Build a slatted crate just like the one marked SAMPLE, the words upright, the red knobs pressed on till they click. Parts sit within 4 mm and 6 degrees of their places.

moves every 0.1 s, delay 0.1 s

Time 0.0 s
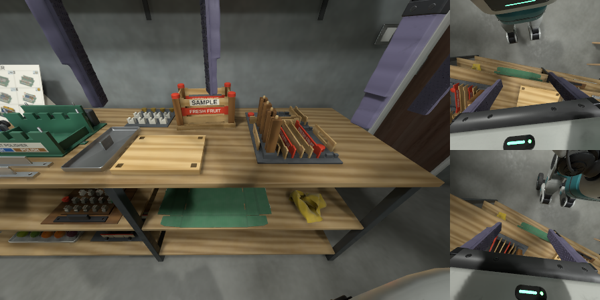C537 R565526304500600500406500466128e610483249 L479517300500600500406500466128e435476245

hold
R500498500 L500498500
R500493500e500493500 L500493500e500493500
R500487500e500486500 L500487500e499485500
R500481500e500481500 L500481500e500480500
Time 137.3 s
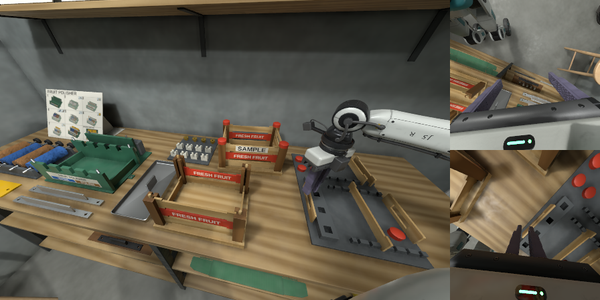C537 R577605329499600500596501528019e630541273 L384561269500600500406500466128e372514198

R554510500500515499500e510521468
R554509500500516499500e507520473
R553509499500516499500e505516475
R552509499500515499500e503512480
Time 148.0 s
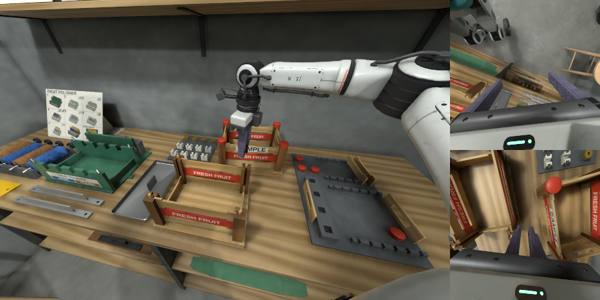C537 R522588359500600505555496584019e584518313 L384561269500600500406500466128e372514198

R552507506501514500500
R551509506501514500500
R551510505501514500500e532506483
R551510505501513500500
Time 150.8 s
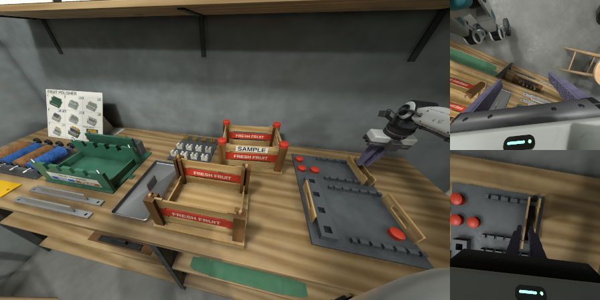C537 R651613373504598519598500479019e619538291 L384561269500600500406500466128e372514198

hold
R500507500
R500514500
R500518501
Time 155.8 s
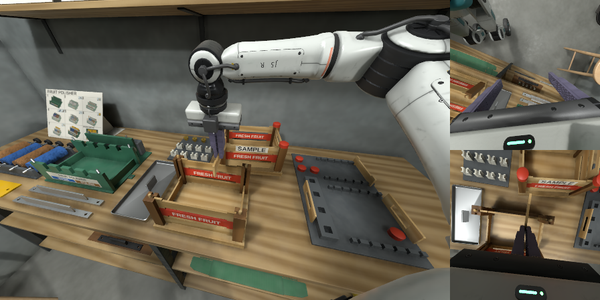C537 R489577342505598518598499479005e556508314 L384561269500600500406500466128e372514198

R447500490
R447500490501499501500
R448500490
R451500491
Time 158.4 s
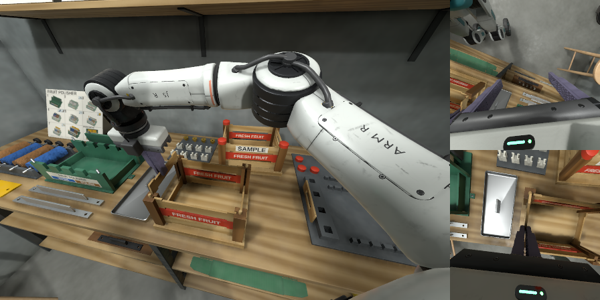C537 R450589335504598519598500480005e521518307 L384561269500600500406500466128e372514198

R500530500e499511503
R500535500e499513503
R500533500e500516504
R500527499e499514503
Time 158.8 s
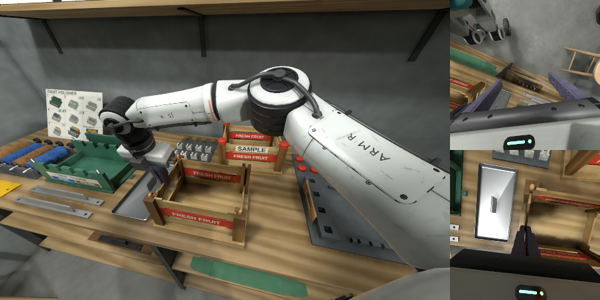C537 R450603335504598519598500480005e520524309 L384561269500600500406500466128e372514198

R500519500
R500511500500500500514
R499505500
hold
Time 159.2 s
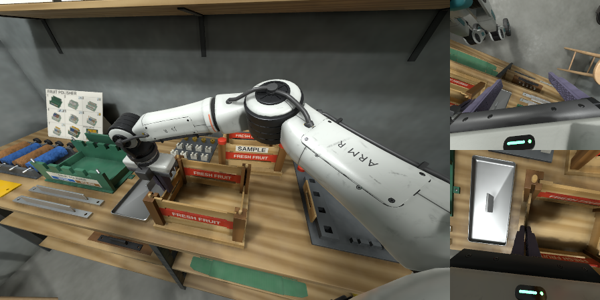C537 R450608335504598519598500480005e519527309 L384561269500600500406500466128e372514198

R500501500
hold
hold
hold
hold
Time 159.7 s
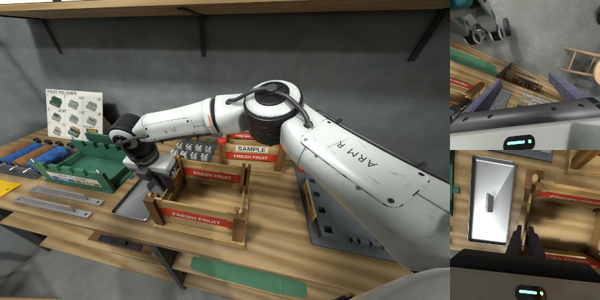C537 R450609335504598519598500480019e519527309 L384561269500600500406500466128e372514198

R500491500
R500482500
R503475500
R509473500
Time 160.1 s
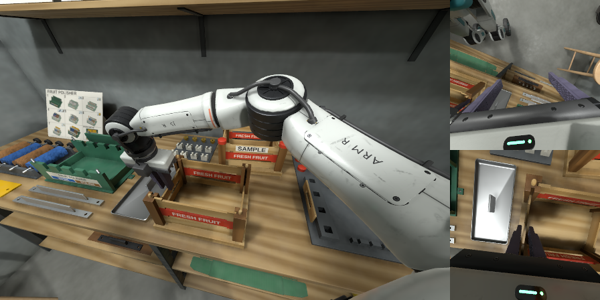C537 R451602334504598519598500480019e521523309 L384561269500600500406500466128e372514198

R526479501499500501500
R543488501498500501500
R552493502497501500500
R553494501497501500500
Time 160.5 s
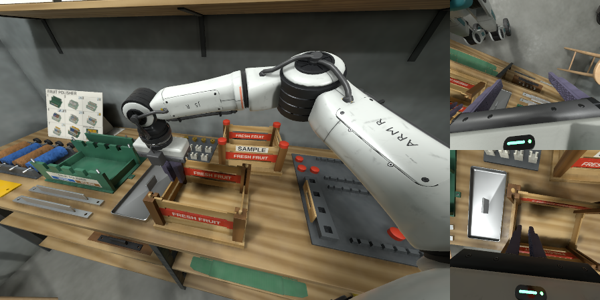C537 R467595335503598517598501480019e538516314 L384561269500600500406500466128e372514198

R552494501497501500500
R553494501497501500500
R553494501497501500500
R553495501497500499500e550496496
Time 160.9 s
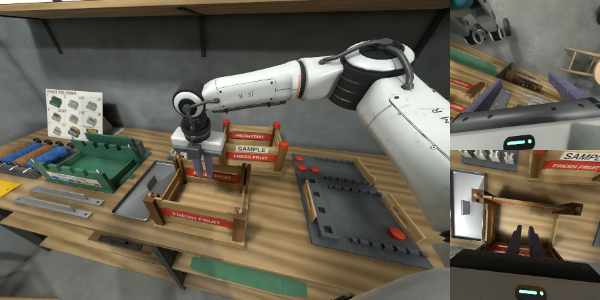C537 R490592335501599514598502479019e562514316 L384561269500600500406500466128e372514198

R553495501497500499500e549497492
R552494501497501500500
R553494501497501500500
R553496501497501499500
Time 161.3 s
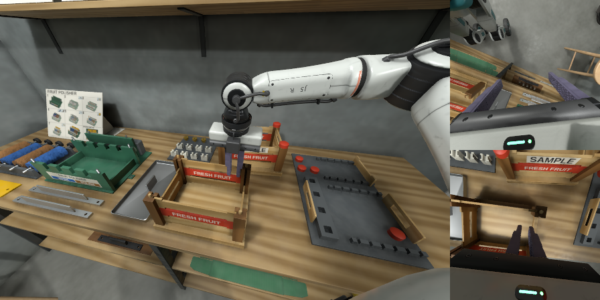C537 R513589336501599510598501478019e585514311 L384561269500600500406500466128e372514198

R552502501497501499500
R550507502498500500500
R549515501498500500500
R548522501498501500500e534517479
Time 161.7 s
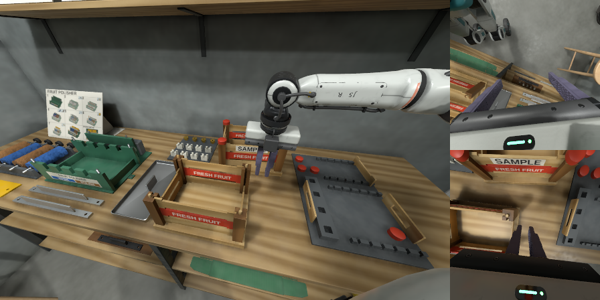C537 R536592336500600507597501478019e604521302 L384561269500600500406500466128e372514198

R546524501498501500500
R546523501498501500500
R547524501498500499500
R546524501498500499500
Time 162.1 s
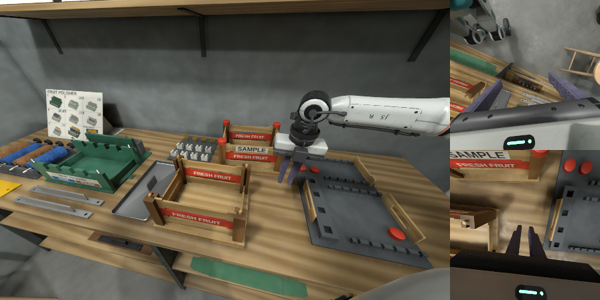C537 R556603337500600504597501477019e618530292 L384561269500600500406500466128e372514198

R544523501498501500500
R541520501498501500500
R535517501
R527514501499500500500
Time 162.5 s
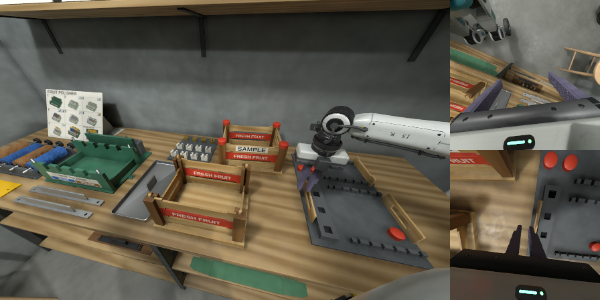C537 R574612337499600501597501476019e625537282 L384561269500600500406500466128e372514198

R518509501
R511506500
hold
R501500500
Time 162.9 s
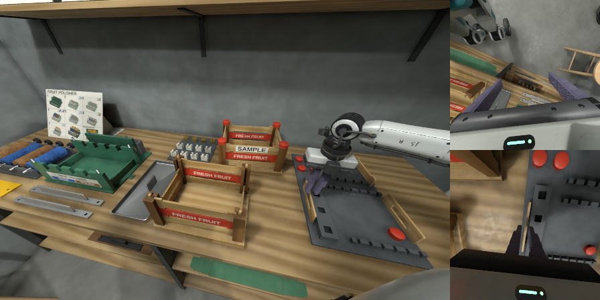C537 R580615337499600500597501476019e627539279 L384561269500600500406500466128e372514198

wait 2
R500500500
hold
R500501500
R500506498
R501511497499500499500
R501515498
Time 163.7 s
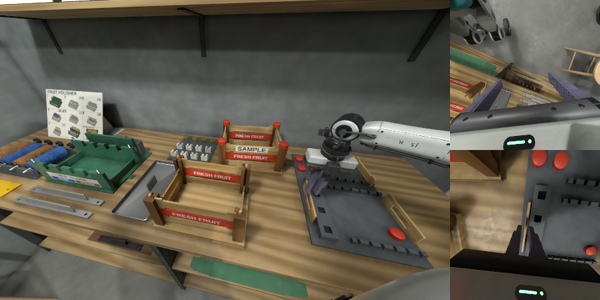C537 R580617337500600500597500476019e627539279 L384561269500600500406500466128e372514198

R500516500
R500512500
R500507499
R500503499
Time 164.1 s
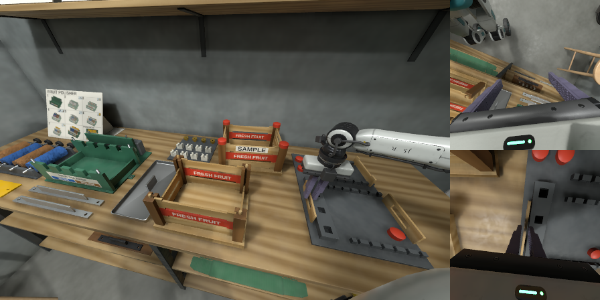C537 R580623336500600499597500476019e626539280 L384561269500600500406500466128e372514198

R500501500
hold
R500500500500500500481
hold
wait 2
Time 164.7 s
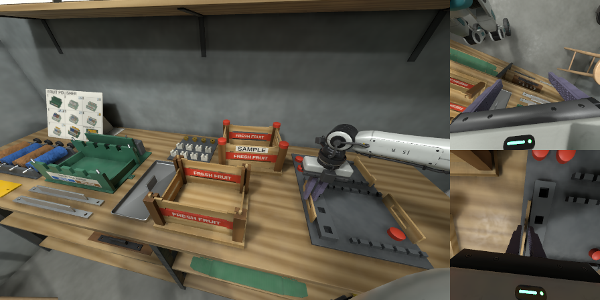C537 R580623336500600499597500476019e627539280 L384561269500600500406500466128e372514198

hold
hold
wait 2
R500493500
R500485500
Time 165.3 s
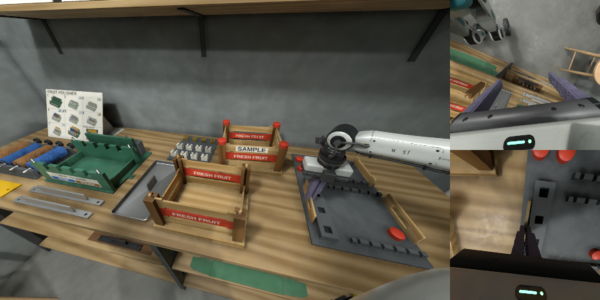C537 R580623336500600499597500476005e627539280 L384561269500600500406500466128e372514198

R500479500
R498475500
R490470500
R480466501
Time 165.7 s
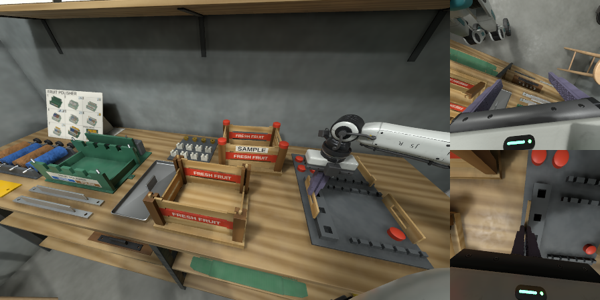C537 R579613336500600500597500476005e627539279 L384561269500600500406500466128e372514198

R468470501
R457475501
R453478501500499500500
R453479501e474477528
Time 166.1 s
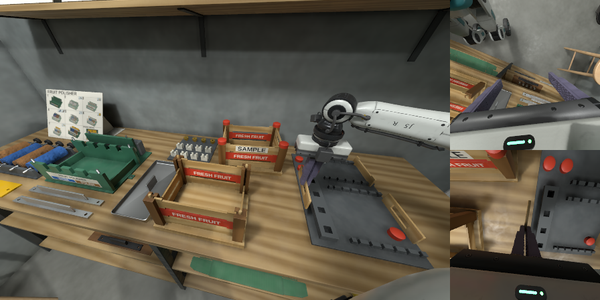C537 R564600337501600500597499476005e619532290 L384561269500600500406500466128e372514198

R453478501e473478526
R453477501e470480525
R453479501
R453479502
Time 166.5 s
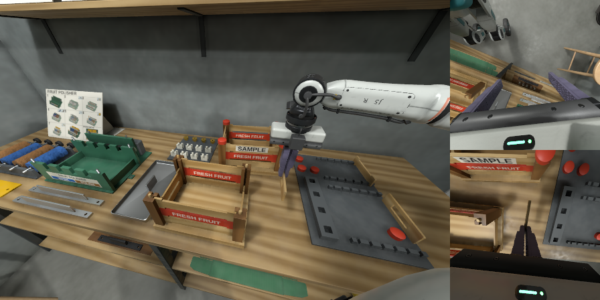C537 R543590337501600500597499477005e606522302 L384561269500600500406500466128e372514198

R453479501500499501500
R453480501
R452484501
R450489501e456485514
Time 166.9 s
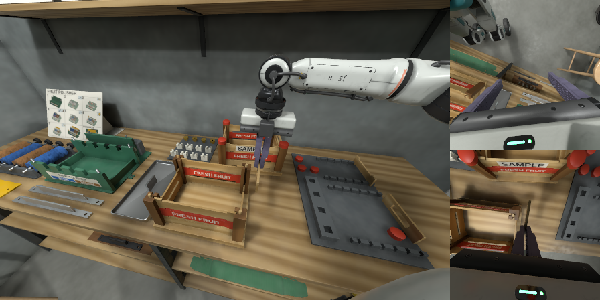C537 R522581338500600499597499477005e588515310 L384561269500600500406500466128e372514198

R449493501
R448496501501499500500
R448498501
R448498501
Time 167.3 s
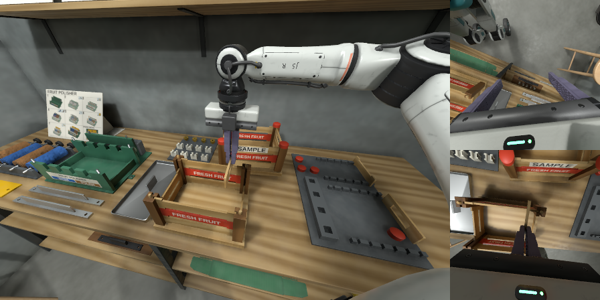C537 R499579338501600499598499478005e566512315 L384561269500600500406500466128e372514198

R449498501
R449498502
R448499502501499501500
R449499502
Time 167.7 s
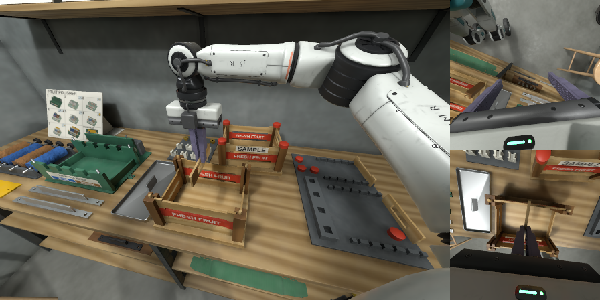C537 R476578338501600499598499479005e543513314 L384561269500600500406500466128e372514198

R452499502
R456500502
R466506501
R477511501
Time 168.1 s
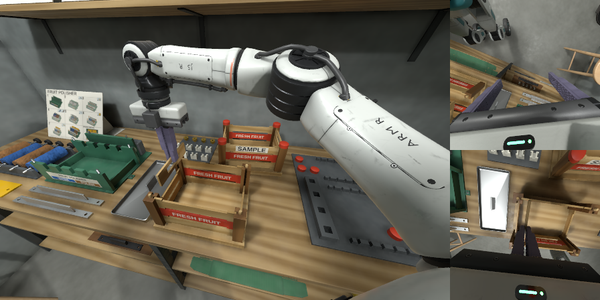C537 R455578338501600499598499479005e521518307 L384561269500600500406500466128e372514198

R488512502
R496510502
R500506501
hold
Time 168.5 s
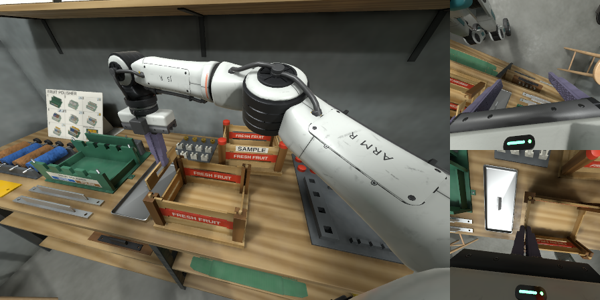C537 R450583339501600500598499479005e518521306 L384561269500600500406500466128e372514198

hold
hold
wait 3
R501505499499499501500
R501509499
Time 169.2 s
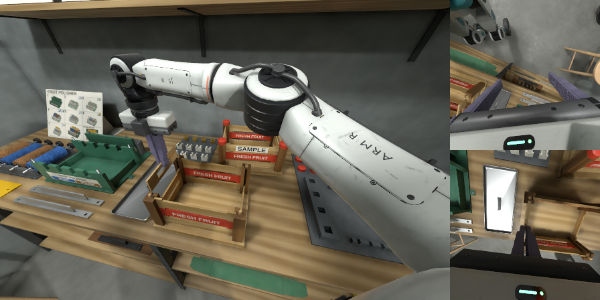C537 R451584339500600500598500480005e519521307 L384561269500600500406500466128e372514198

R501510499499499500500
R501508500
R500504500
hold
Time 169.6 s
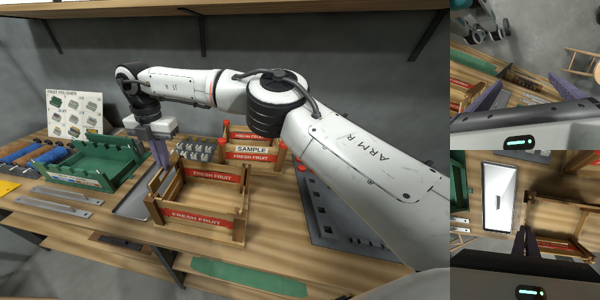C537 R451587339500600499598500481005e519522308 L384561269500600500406500466128e372514198

hold
R500508500
R500516500
R500521500
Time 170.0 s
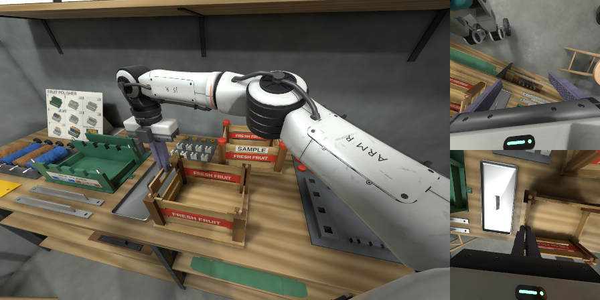C537 R451591339500600499598500481005e519524308 L384561269500600500406500466128e372514198

R500520500
R500515500
R500509500500500500514
hold
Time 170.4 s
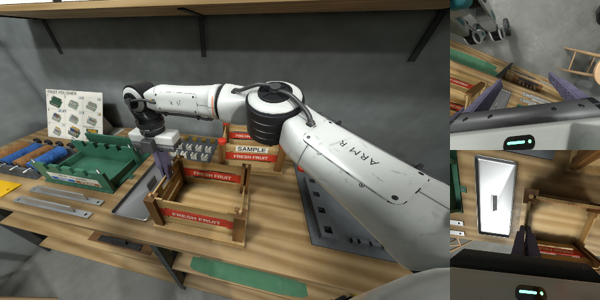C537 R451597339500600499598500481005e520527309 L384561269500600500406500466128e372514198

hold
hold
hold
hold
R500492500
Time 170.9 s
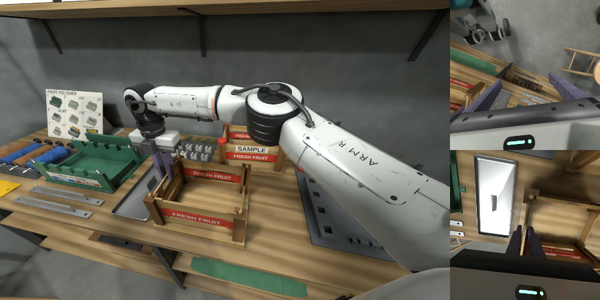C537 R451597339500600499598500481019e520527309 L384561269500600500406500466128e372514198

R501482500
R503473500
R510471501
R528482504501500500500
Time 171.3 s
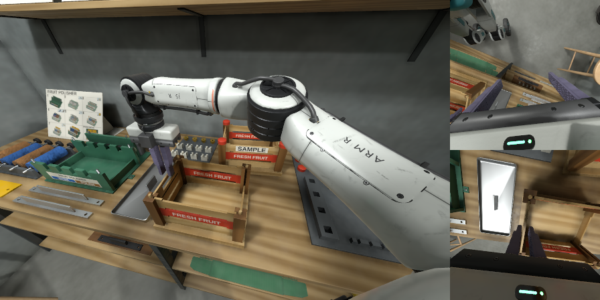C537 R452589339500600499598500481019e522522309 L384561269500600500406500466128e372514198

R546494507
R555499508501501500500e558486516
R556500507
R555500506501500499500
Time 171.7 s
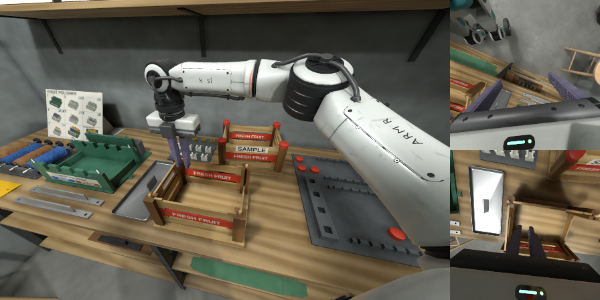C537 R472586341500600501598501480019e546516316 L384561269500600500406500466128e372514197

R555501508
R556501508501500499500
R555501507501500499500
R555501507501500499500
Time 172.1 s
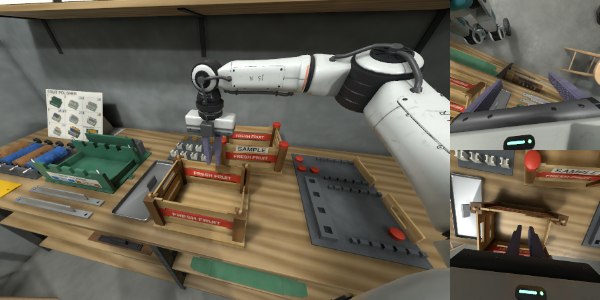C537 R496586345500600504598501480019e570516316 L384561269500600500406500466128e372514197

R555500507
R555500507501500499500
R555502507e541503484
R554503508501501499500
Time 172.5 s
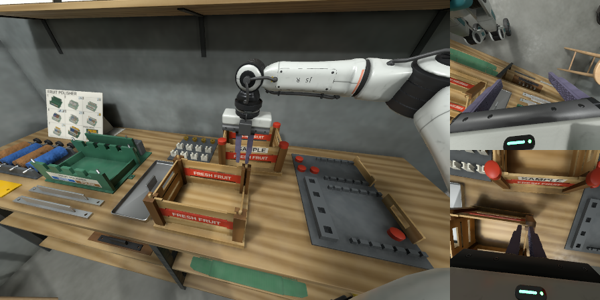C537 R521586348500600506598501480019e591517310 L384561269500600500406500466128e372514198

R554504507501501499500
R554506507501500499500
R554507507502500499500
R554507507
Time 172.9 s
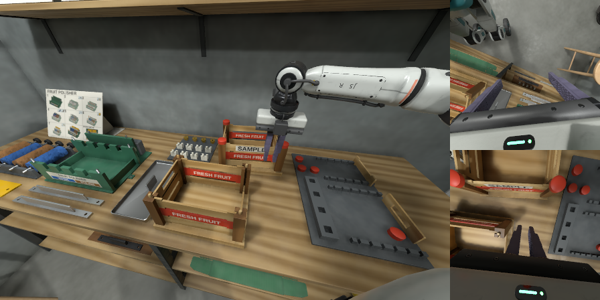C537 R545588351501600508598501480019e608523300 L384561269500600500406500466128e372514198

R554507507501500499500
R554508508501500499500
R554508508502500499500
R554507507e519512478
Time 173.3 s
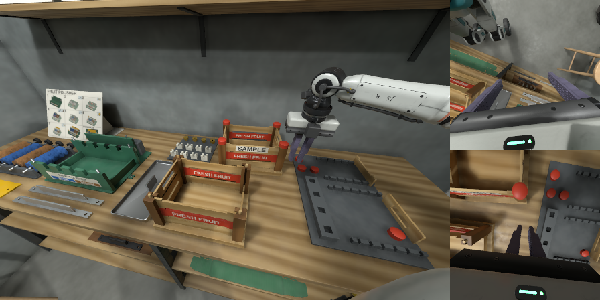C537 R569591354501600510598501480019e619530290 L384561269500600500406500466128e372514198

R554507507501501499500e516509479
R554507508502501499500
R554508507502500499500
R554508507502500498500
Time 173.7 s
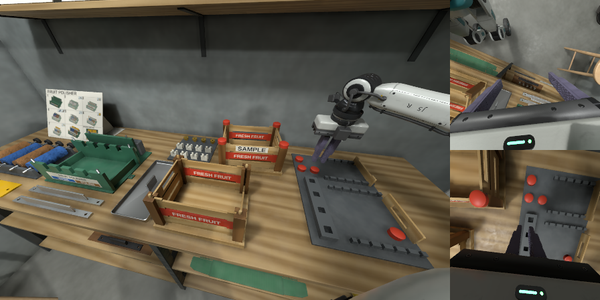C537 R593595357502599512598501479019e626536281 L384561269500600500406500466128e372514198

R554507507
R554507508502500499500
R554508508
R554508507502501499500
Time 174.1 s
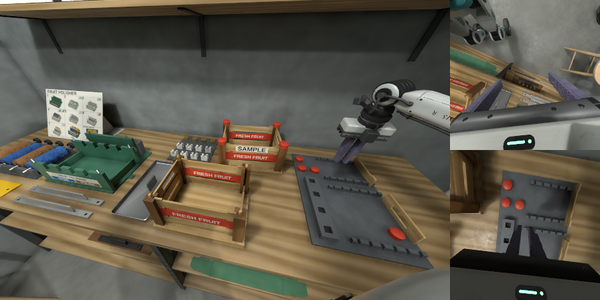C537 R618598361502599514598501480019e628539277 L384561269500600500406500466128e372514198

R553507507
R554507508502500499500
R553507509502500499500
R551509508502500499500
